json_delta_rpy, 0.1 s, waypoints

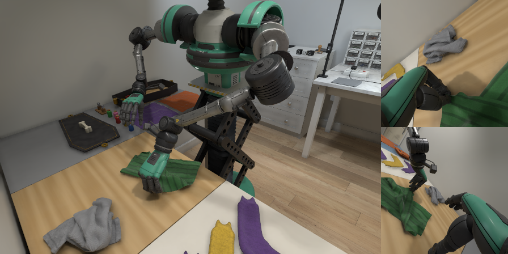R 377 -142 892, 39 31 -87, 67 55 50, 96, tips 15 -12 123, 21 106 124, 4 106 125, -13 107 122, -28 104 102. L 499 120 788, 0 0 -100, -99 -14 0, 0, tips 14 -38 126, 20 -51 126, 5 -50 125, -13 -47 122, -28 -49 109. Base. Camera 772 616 1330, -59 -63 -50, -71 70 -5

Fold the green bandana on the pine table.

{"right": {"position": {"x": -0.1, "y": 0.7, "z": 0.0}, "thumb": {"thumb_x": -0.4, "thumb_y": 0.1, "thumb_z": 0.5}, "index": {"index_x": 0.0, "index_y": 0.4, "index_z": 0.8}, "middle": {"middle_x": 0.4, "middle_y": -0.3, "middle_z": -0.4}, "ring": {"ring_x": 0.0, "ring_y": 0.2, "ring_z": -0.1}, "little": {"little_x": 0.0, "little_y": 0.6, "little_z": -0.1}}, "left": {"position": {"x": 1.7, "y": -1.0, "z": 18.3}, "rotation": {"roll": 0.0, "pitch": -0.1, "yaw": -2.8}, "thumb": {"thumb_x": 2.7, "thumb_y": -21.7, "thumb_z": -8.3}, "index": {"index_x": -0.4, "index_y": 12.1, "index_z": -4.4}, "middle": {"middle_x": 0.2, "middle_y": 4.9, "middle_z": -2.2}, "ring": {"ring_x": 0.0, "ring_y": -0.7, "ring_z": -0.1}, "little": {"little_x": 0.1, "little_y": -0.6, "little_z": 0.0}}, "base": {"forward": 0.1, "left": 0.5, "turn_left": 0.0}}
